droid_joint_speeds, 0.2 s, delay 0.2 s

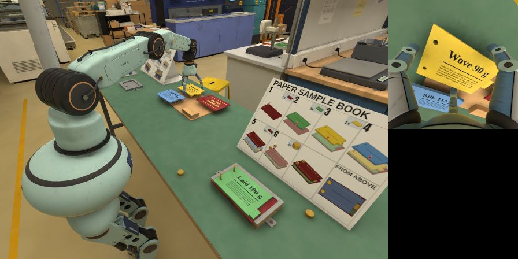R joints -35 72 31 -2 72 117, 571 411 36, 0 2 -100, 14 -99 -2, 136, tips 0 -76 146, 65 38 147, -66 38 146. Torso joints 307. Base. Camera 66 -624 527, 37 73 -58, 88 -47 -2

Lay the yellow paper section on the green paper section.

[0.00, 0.00, 0.00, 0.00, 0.00, 0.02, 0.14, 0.000, 0.000, 0.000, -0.008, -0.003, 0.000, 0.010, -0.007, 0.001, 0.000, 0.000, 0.000, 0.00]
